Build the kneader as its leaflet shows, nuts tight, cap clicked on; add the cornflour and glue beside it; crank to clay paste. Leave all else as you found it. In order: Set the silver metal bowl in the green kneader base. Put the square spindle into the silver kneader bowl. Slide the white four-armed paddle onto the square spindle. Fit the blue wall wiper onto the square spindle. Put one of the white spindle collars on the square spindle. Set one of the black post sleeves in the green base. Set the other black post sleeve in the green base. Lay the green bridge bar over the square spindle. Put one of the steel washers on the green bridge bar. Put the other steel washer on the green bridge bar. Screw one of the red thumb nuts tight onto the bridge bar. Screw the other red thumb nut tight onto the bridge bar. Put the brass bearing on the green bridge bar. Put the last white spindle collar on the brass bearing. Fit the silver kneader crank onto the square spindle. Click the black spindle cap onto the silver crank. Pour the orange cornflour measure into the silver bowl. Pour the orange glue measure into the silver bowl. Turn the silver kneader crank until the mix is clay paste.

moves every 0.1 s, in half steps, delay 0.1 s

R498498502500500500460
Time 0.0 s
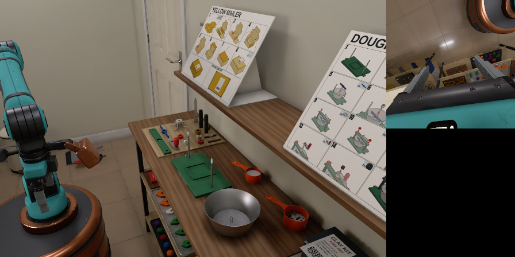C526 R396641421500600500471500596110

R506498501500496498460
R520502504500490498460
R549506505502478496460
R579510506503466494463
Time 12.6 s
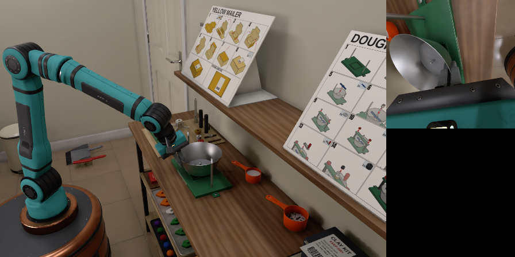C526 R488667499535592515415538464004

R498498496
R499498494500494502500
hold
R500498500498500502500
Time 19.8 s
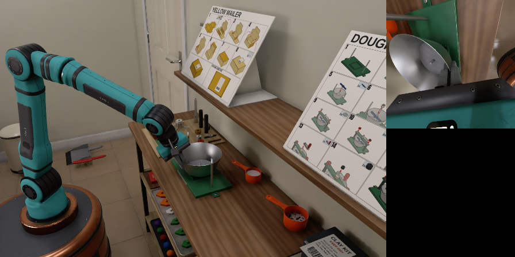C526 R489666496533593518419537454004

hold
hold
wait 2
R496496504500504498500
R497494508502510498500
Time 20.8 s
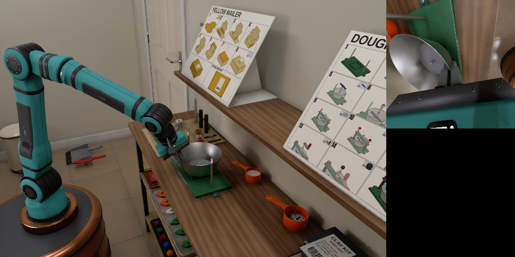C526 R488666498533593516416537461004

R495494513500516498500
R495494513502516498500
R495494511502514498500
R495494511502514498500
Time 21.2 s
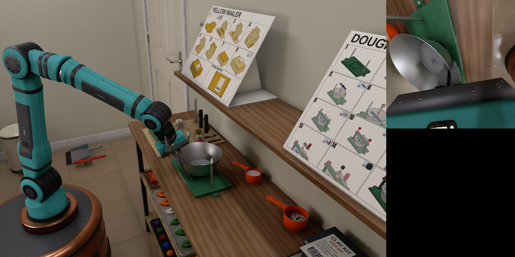C526 R487666500535593513412537469004

R497496508
R499498506500502498500
R498500504500500498500
R496498504500502498500
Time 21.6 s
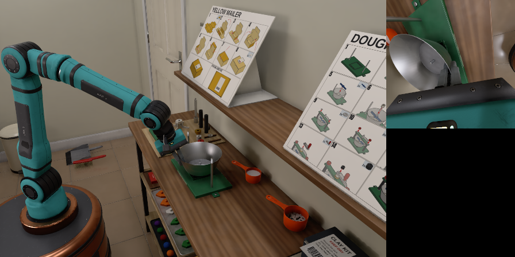C526 R487666501536593511411537473004

R494498505
R494498505500504500500
R494498501
R496498496500500500500
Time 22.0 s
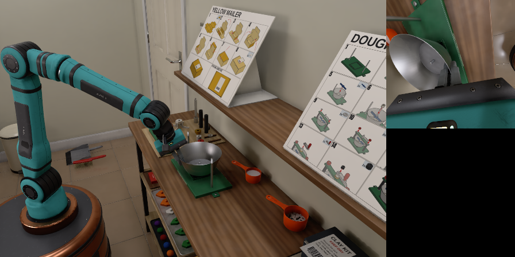C526 R487666501536593511411538475004

R497498494500496498500
R499498494498494500500
R502498496498498500500
R502498498498502500500
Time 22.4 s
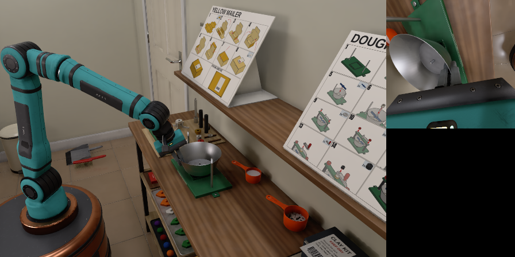C526 R487666501536593512411538473004

R502498502
R498496500500500498500
hold
R496496500
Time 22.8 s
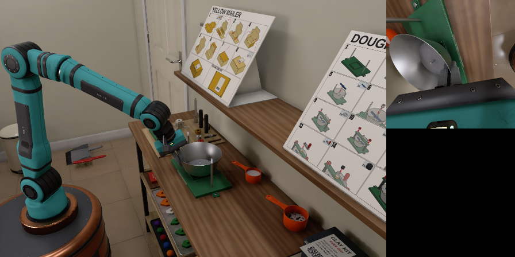C526 R487666501536593512411538474004

hold
hold
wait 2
R500494498500494500500
R502492496498490500500
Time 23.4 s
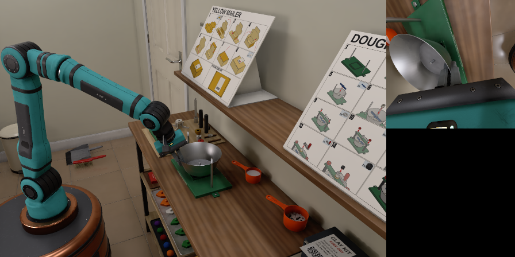C526 R487666500536593512411538473004

R503492492498484498500
R503492492500482498500
R501492492500486498500
R500494496
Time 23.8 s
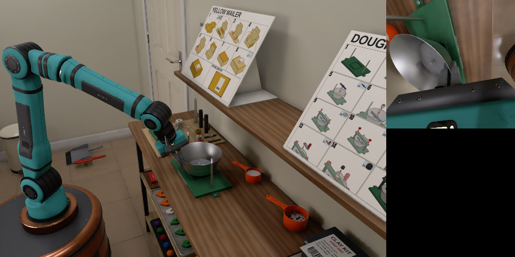C526 R487666499534593514414537465004

hold
hold
hold
hold
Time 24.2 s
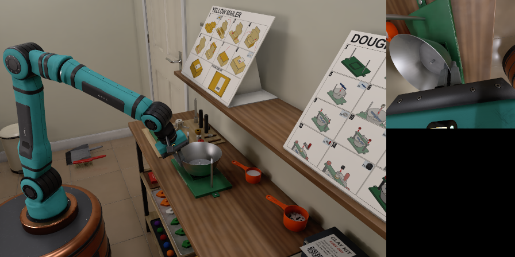C526 R488666499534593515415537463004

R498496500
R496500500502500498500
R496504498
R496508500
R496506500
hold
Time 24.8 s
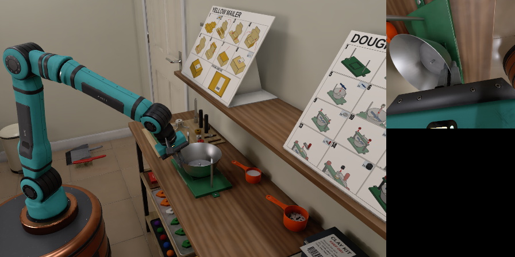C526 R487667498535593516415538464004

R498502502
hold
hold
R498498502500500500522
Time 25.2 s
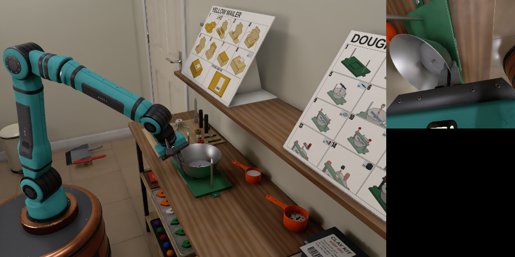C526 R487668498534593515415537463004

hold
hold
hold
hold
hold
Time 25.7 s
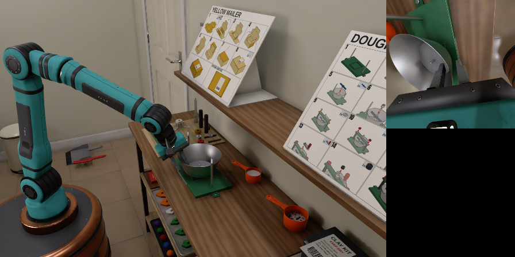C526 R487668499534593515415537463026

R494484499
R487468495
R477442492500498502500
R467426489498498504500
R453424491490492517500
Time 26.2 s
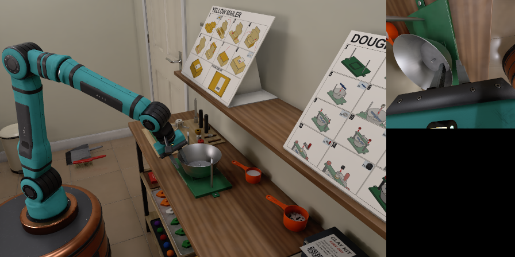C526 R485663498533593515415537463026

R443434490483486528500
R435446492476478541500
R435454492476476545500
R443464496480480540500
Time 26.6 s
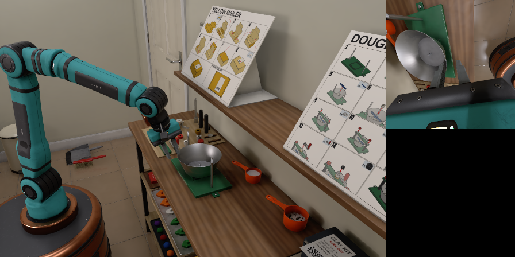C526 R476652496518598508414520453026

R457472496485486532500
R474482499490492519500
R486490499495496511500
hold
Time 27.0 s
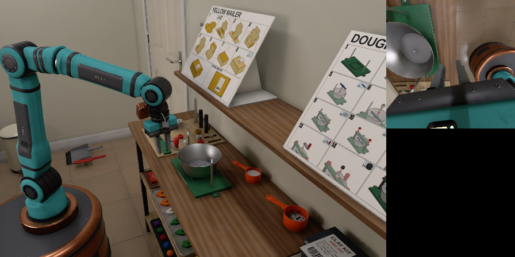C526 R470648495501600501416501445026

hold
R498498502
hold
hold
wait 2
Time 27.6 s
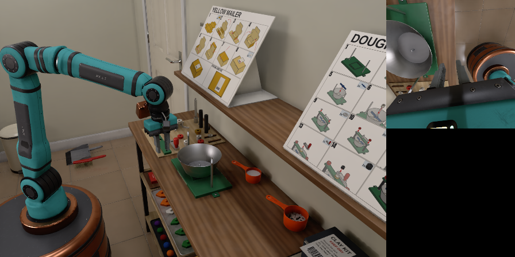C526 R470648495500600500416500445026

hold
R498498502 B500499500
R498498504
R497498506 B499498500
R497496508 B499497500
R497496510 B499496500
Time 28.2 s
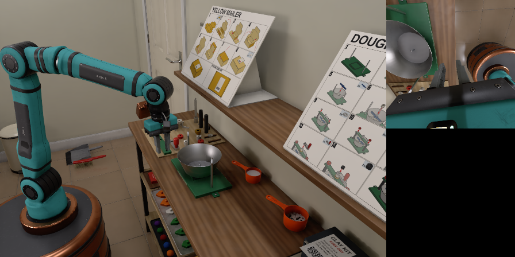C526 R470648495500600500416500445026

R499496512 B499496500
R497498514 B499496500
R495496515 B498495500
R497498514 B498494500
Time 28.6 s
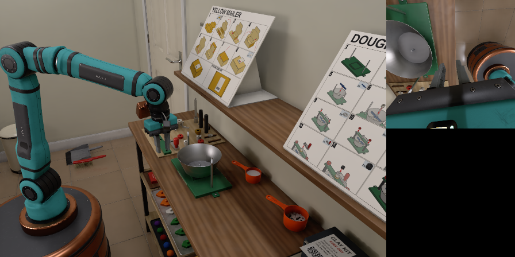C526 R470648495500600500416500445026

R498498516 B498493500
R498498518 B498493500
R498498522 B498492500
R496496522 B498492500
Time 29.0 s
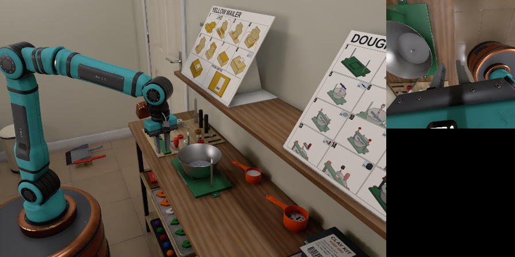C526 R470648495500600500416500445026

R496496524 B498491500
R496496524 B498491500
R497496526 B497490500
R499498526 B497490500
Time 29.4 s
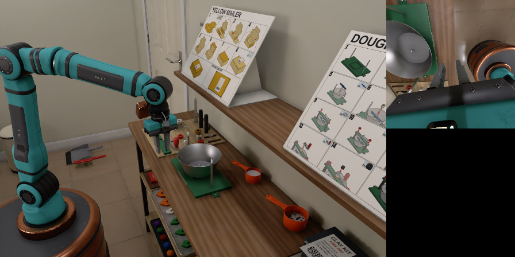C526 R470648495500600500416500445026

R499498528 B497489500
R499498530 B497489499
R497498532 B497488499
R495496533 B497487500
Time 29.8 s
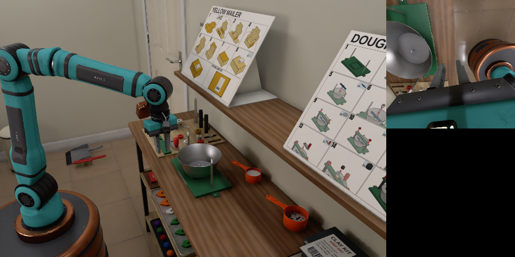C526 R470648494500600500416500445026

R497496534 B496487500
R497498534 B496487500
R498498536 B496487500
R498498536 B496486500
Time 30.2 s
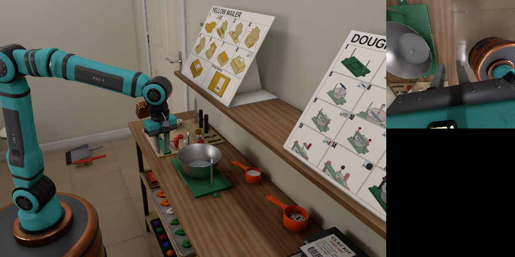C526 R470648495500600500416500445026

R498498538 B496485500
R496496539 B496485500
R496496541 B496484500
R496496543 B496484500
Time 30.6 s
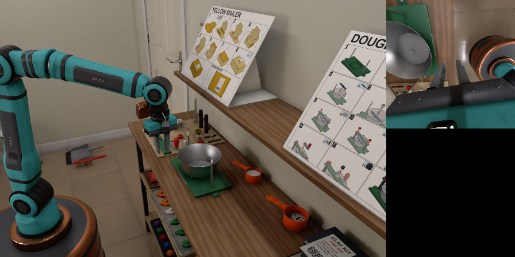C526 R470648494500600500416500445026

R496496543 B496484500
R498498542 B496484500
R498498544 B495484499
R498498544 B495483499
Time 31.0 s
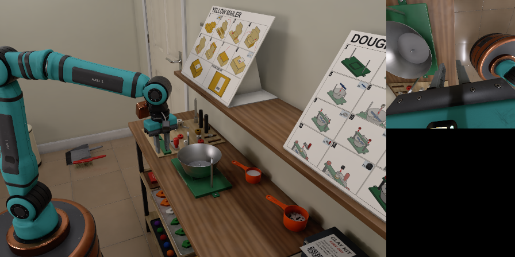C526 R470648495500600500416500445026

R496498545 B495483500
R496496545 B496482500
R496498545 B495482500
R497496547 B495482500
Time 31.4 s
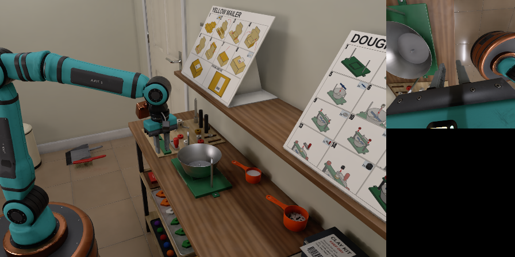C526 R470648494500600500416500445026

R497498547 B495483500
R497498549 B495482500
R499498548 B495482500
R497498547 B495481500
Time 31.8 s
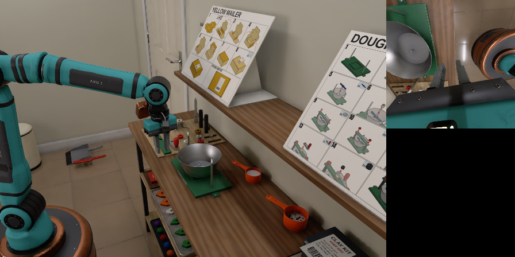C526 R469648495500600500416500445026

R497498547 B495482499
R497498549 B495482500
R497496549 B495482500
R499496548 B495481500
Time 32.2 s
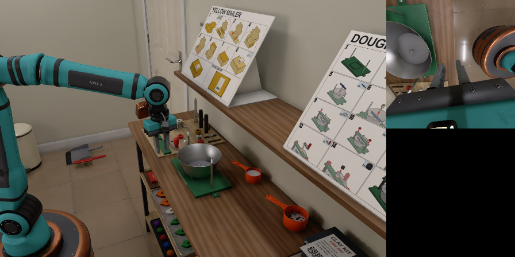C526 R469648495500600500416500445026

R499498546 B495481499
R497498547 B495481500
R497498549 B495482500
R497498549 B495482500
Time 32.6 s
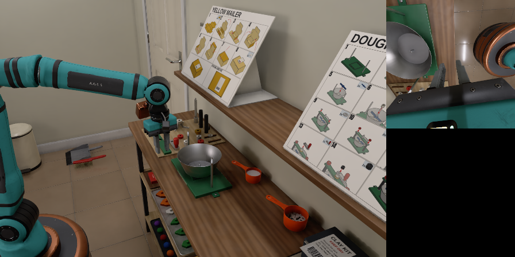C526 R469648494500600500416500445026

R497498549 B495482500
R499498546 B495482500
R499496546 B495482500
R499496546 B495482499
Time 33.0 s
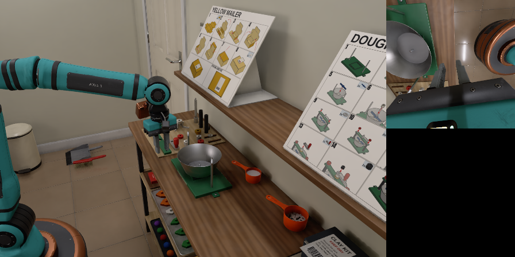C526 R469648495500600500416500445026

R496498545 B495482500
R496498545 B495482500
R496498545 B496483500
R496498545 B496483499
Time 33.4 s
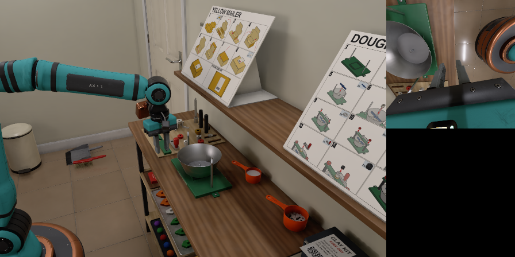C526 R469648495500600500416500445026

R498498544 B496484500
R496498543 B495483500
R498496542 B495484500
R498498538 B495484500
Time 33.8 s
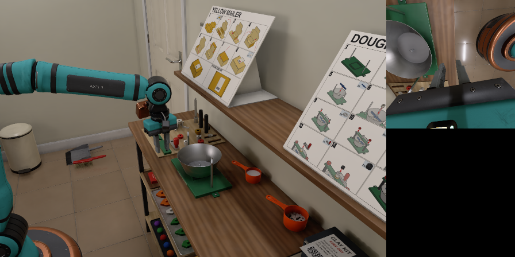C526 R469648495500600500416500445026

R498498540 B496485500
R498498538 B496485500
R498498538 B496485499
R498498536 B496485500
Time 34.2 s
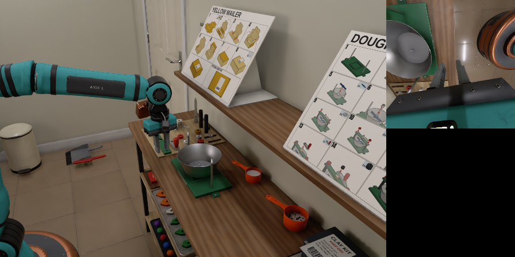C526 R469648495500600500416500446026

R498498536 B496486500
R497498534 B496487500
R497496534 B496487499
R497496532 B497487500
